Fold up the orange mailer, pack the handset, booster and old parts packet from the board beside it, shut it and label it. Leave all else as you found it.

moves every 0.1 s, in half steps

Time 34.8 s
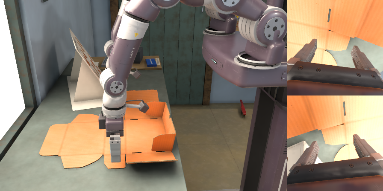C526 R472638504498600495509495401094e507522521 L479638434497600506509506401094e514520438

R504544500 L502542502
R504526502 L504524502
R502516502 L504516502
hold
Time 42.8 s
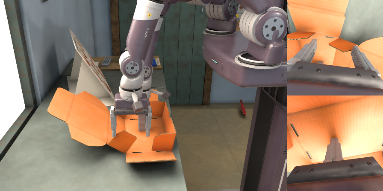C526 R499644476501600493509493401000e520524499 L492626442499600500400499493094e523507446

L558500506502500476500
L554510506502500480500
L546520506500500488500
L534528504500500498500
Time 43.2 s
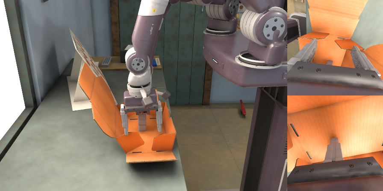C526 R499644476500600493509493401000e520525499 L501625443506600500400506493092e525504446

L524534502500500504500
L514530504500500500500
L506526506502500494478
L502524508502500494500
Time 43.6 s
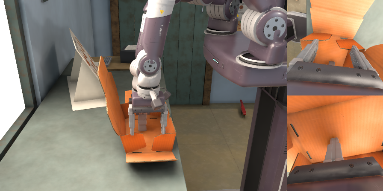C526 R499644476500600493509493401000e520525499 L504627444499600500400499493071e526504446

L502518510500500496479
L502518508
L502510506500500498500
hold
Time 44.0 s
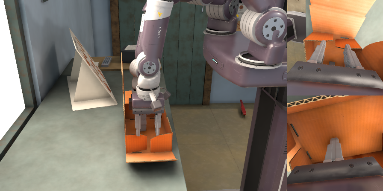C526 R499644476500600493509493401000e520525499 L504628445499600500400499493050e526505448

L502512504
hold
hold
hold
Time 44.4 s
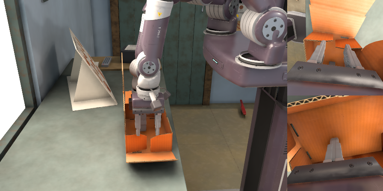C526 R499644476500600493509493401000e520525499 L504628445499600499400499493050e525505448

R502460510502496500520
R504412524506492500539
R504398542506494500500
R504418560506498500517
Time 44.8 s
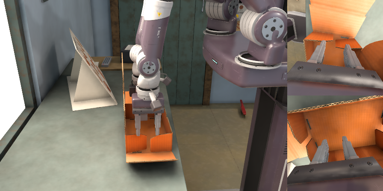C526 R500630481500600496512496401039e523511503 L504628446499600500400499493050e526505448

R502452582506504500500
R502488592506510498500
R502534570504508498500
R502564538504504500500
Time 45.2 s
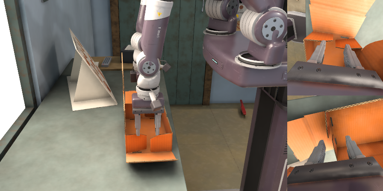C526 R500628498500600499508499400056e520506512 L504628446499600500400499493050e525505448

R500548516 L502510500
R502516506
hold
hold
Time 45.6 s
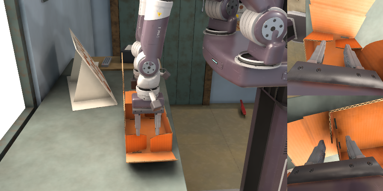C526 R500634500500600500507500400056e518511511 L504628446499600500400499493050e525505448

hold
hold
R500498498
R498498498
hold
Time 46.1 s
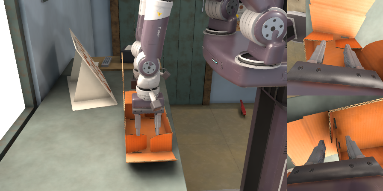C526 R500634499500600500507500400056e518511511 L504628446499600500400499493050e525505448

R500500500
hold
hold
R500520492500498500472
R500540484500496500460
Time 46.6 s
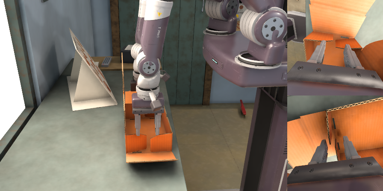C526 R499637498500600501508500400029e517513510 L504628446499600500400499493050e525505448

R500542484
R504540486500500500497
R504550484
R498502498500500500500 L498502498500500500500
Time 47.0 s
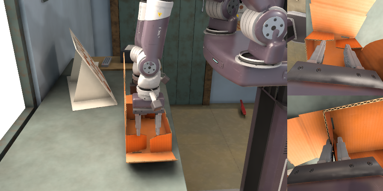C526 R499638497501600501509501400015e517515509 L504628446499600499400499493050e525505448

hold
hold
hold
hold
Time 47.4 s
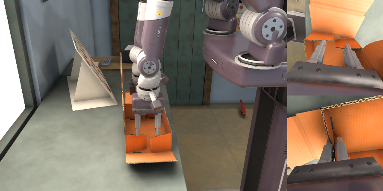C526 R498638497500600501510501400014e517515509 L504628445498600499400498493050e526505448

R508496506498500500516
R512494510498502502522
R508496510
R504502506498500500500
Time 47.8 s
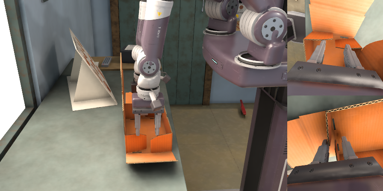C526 R500637498500600500509500400036e517514509 L503628445498600499400498493050e526505448

R502512502
R500518502500500500500
R500518500
R502518498500500500484 L502504500
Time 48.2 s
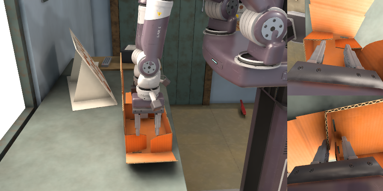C526 R500641498500600500509500400036e516517509 L503628445498600499400498493050e526505448

R502514492
R502510488500500500486
R504512488
R502514490
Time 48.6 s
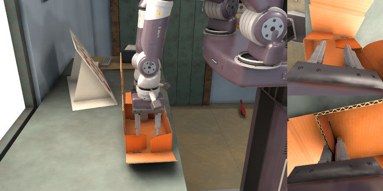C526 R500644496500600500509500400014e516520507 L503628445498600499400498493050e526505448

R502512494
R502510498500500502486
R502512498
R502514500
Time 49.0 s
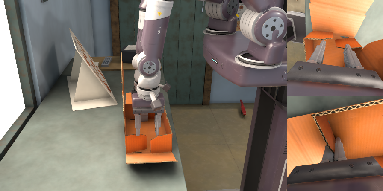C526 R500644495500600500509500400006e516521507 L504628446498600499400498493050e526505448

hold
R502514500
hold
hold
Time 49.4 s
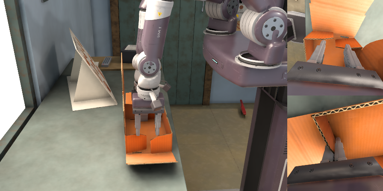C526 R500644495499600500509500400006e516521507 L504628446498600499400498493050e526505448

L502474484504484496495
L506450464508464492484
L508458440514440490500
L510478418518418486488
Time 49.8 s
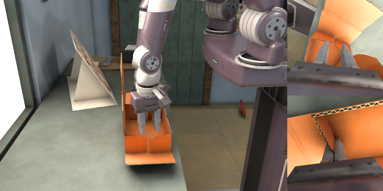C526 R500644495499600500509500400006e516521506 L505620436503600508409505460023e529500441

L510488406520406484500
L510490404522402482489
L512492404522404482500
L512494408522408482495
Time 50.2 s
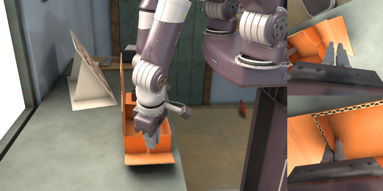C526 R500644495499600500509500400006e516521506 L507619417503597526452524416011e534503420

L510500420520418484500
L508510438518432486495
L506528468512454490500
L502544496506474494500
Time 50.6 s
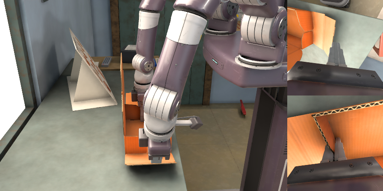C526 R500644495499600500509500400006e516521507 L509623403496592540505540409000e538511406

L498556518502488498500
R504514506500500498500 L498558530
L500538522
hold
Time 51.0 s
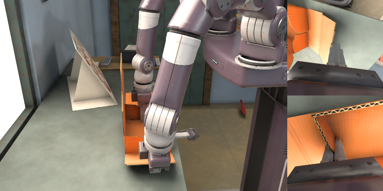C526 R500644495499600499509500400006e516521507 L509633407495591540508541409000e535519405

hold
L500498502
hold
hold
L498498504
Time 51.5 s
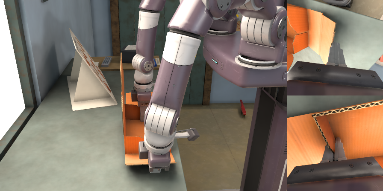C526 R500644495499600499509500400006e516521507 L508633407495591540508541409000e535519405

hold
hold
L498500502
hold
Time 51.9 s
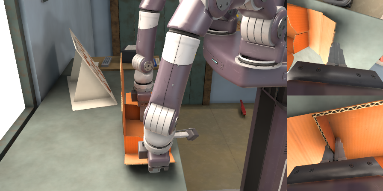C526 R500644495499600499509500400006e516521507 L508633407495591540508541409000e534519406

hold
L500474488
L498460480
L492498492500504498500
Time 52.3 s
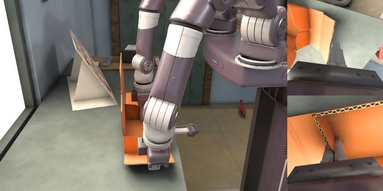C526 R500644495499600499509500400006e516521507 L508628404495592540507540409000e536516405

L486544508
L488540508500502498500
hold
hold
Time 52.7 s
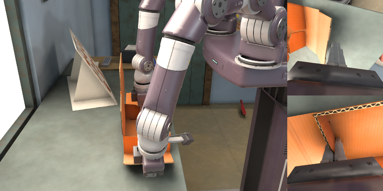C526 R500644495499600499509500400006e516521507 L506635405497591541507541409000e533523405

hold
hold
L496500510504502500500
L492494518508504500500
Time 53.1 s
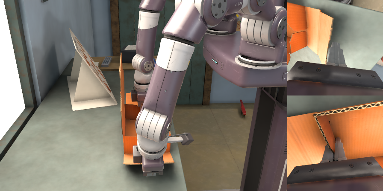C526 R500644495499600499509500400006e516521507 L505635406498590543506543410000e533523405

R504514506 L494474524506502500500
L498454534504500500500
L498450546506500500500
L498456554510500500530
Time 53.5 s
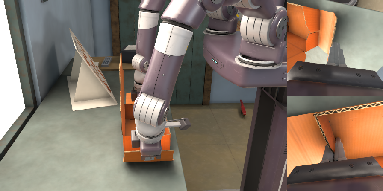C526 R500644495500600499509499400006e516521507 L504627413498589546505546411000e532516409

L498472554512500502500
L498490552514500502540
L498504548520500500540
L498514546526500500540
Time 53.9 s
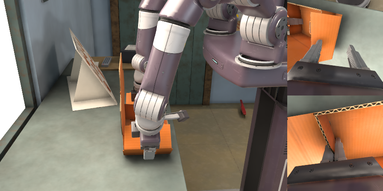C526 R500644495500600500509500400006e516521507 L504624424497583555505555417069e531515412

L498518546528500502525
Re498514498 L498516550526500502504e480538490
L498508558e478514510
Re498514498 L498500564500500500477e480488532
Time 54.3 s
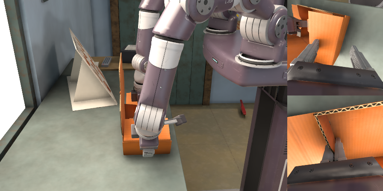C526 R500644495499600500509500400006e516521507 L503627437496573569504569428069e527522411

L500492560488500498500
L500490550480500498496
L500496536478500498500
L500502524478502498496
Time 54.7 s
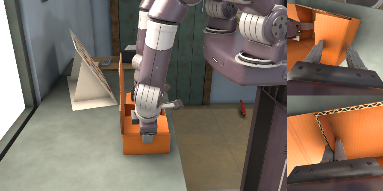C526 R500644495499600499509500400006e516521507 L502626447497582558505558419058e525514422

L500512516466502498500
L500520510454500498496
L500530508452500498500
L502536506454502496496
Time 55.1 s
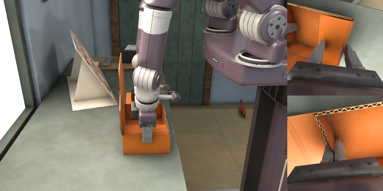C526 R500644495499600500509500400006e516521507 L503630447499596527505527404051e523509435

L502542498460502496500
L498542498468500498500
L496524498482500502500
Re494514500 L498506500494500502500e508508510
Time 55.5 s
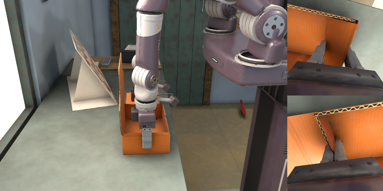C526 R500644495499600499509500400006e516521507 L503637447500600507505507400050e516512444

hold
hold
hold
hold
L500500502
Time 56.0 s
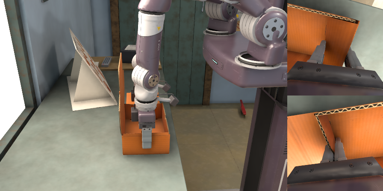C526 R500644495499600499509500400006e516521507 L503637447500600507505507400050e518512445

L502504500496500500494
L502518492486500500500
L502530488476500498490
L502526488476500498492e580548536
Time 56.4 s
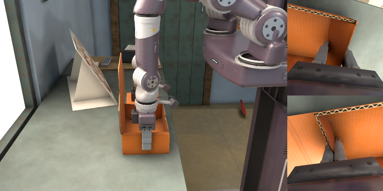C526 R500644495499600500509500400006e516521506 L503640445498600499505499400036e512513447

L502518486478500494490
L510498484484498494481
L518490484490498492463
L520496492498498492500
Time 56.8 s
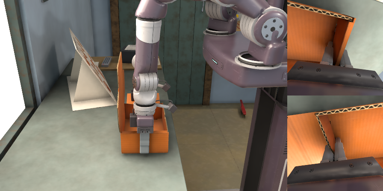C526 R500644495500600497509497400006e516521507 L501641442497600491505491401015e517517448

L514498492498498494500
hold
L502500490
L504504490492498496500
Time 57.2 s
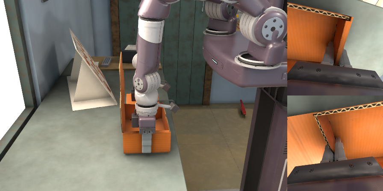C526 R500644495499600497509498400006e516521507 L502642442498600494505494400013e517517447

L504508492
L502508492
L502510492
L500510492
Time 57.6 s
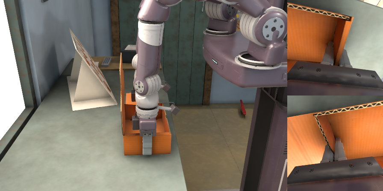C526 R500644495499600499509500400006e516521506 L502643441498600495506495400014e517518446

L500512492
hold
hold
L500516494
L500520492
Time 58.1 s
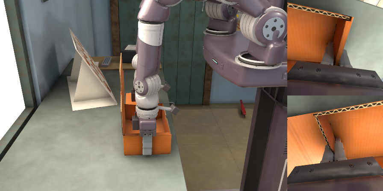C526 R500644495499600499509499400006e516521506 L502643441498600495506495400014e517518446

hold
hold
L500524492
L500528492
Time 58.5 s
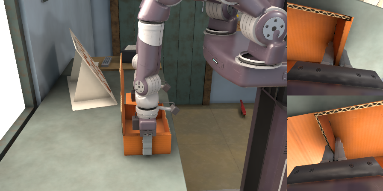C526 R500644495499600499509499400006e516521506 L502643441498600495505495400014e517518446

hold
hold
L496514498496500500500
L494504502500500502510
L494500502498500504509
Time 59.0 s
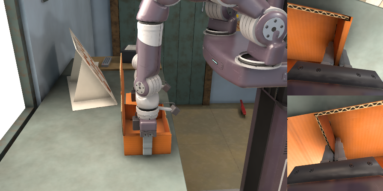C526 R500644495499600499509500400006e516521507 L502643442497600497505498400013e516518444

L488496498
hold
hold
hold
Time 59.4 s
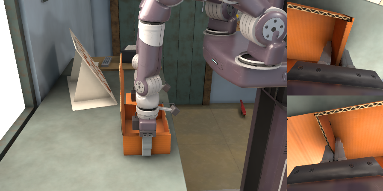C526 R500644495499600499509499400006e516521507 L502643441496600496505496400023e518518445

L504488498490498496497
L510478496484498490500
L510482494490500492495
L506494492
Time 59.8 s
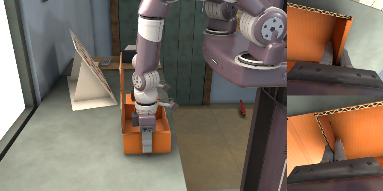C526 R500644494499600497509497400006e516521507 L502640441500599490506490401017e518516448

L504500492498500498495
hold
L504498494496500498495
hold
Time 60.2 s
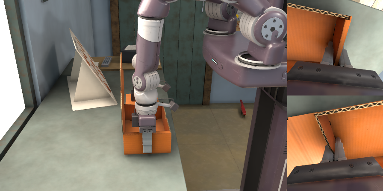C526 R500644494499600498509498400006e516521507 L503641441500600491506491401015e517516448

L502502494496500498505
L502506494
L502508494
L502510494
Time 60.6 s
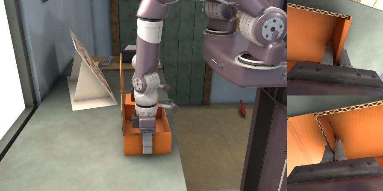C526 R500644494499600499509499400006e516521506 L503642441500600492506492400015e517517447

L502510494
L502512496
L502514496
hold
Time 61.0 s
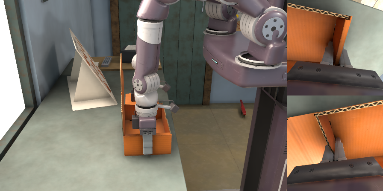C526 R500644494499600499509499400006e516521506 L503642441500600492506492400015e516517447

hold
L502518494
L502522494492500498500
L502524494
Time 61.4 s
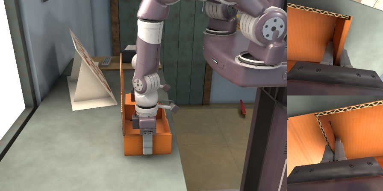C526 R500644494499600499509499400006e516521506 L503642441500600492506492400016e517517446

hold
hold
L502524496
L502528496
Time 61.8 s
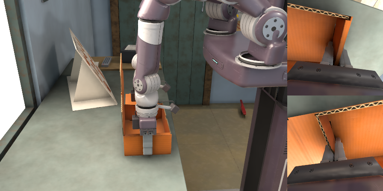C526 R500644495499600499509499400006e516521506 L503642441499600492506492400016e517518447

hold
hold
hold
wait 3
L502526496
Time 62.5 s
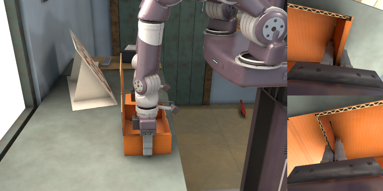C526 R500644495499600499509499400006e516521506 L503643441499600492506492400016e517518446

L502528496
L502528494
hold
hold
L502528496
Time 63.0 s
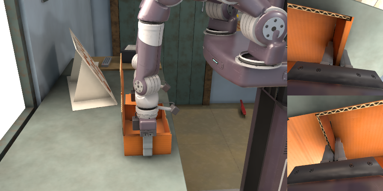C526 R500644495499600499509499400006e516521506 L503643441499600492506492400016e517519446

L502532496
hold
hold
hold
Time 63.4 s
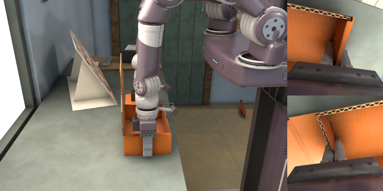C526 R500644495499600499509499400006e516521507 L503644441499600492506493400016e517519446

hold
L500512498494500500510
L498498500498500504506
L494488502498500510500
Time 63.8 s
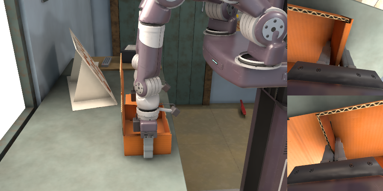C526 R500644495499600500509500400006e516521507 L503644440498600493506493400026e518519446

L494482502496500514500
L496466502500500514500
L498452502506500512500
L500448502512500510500
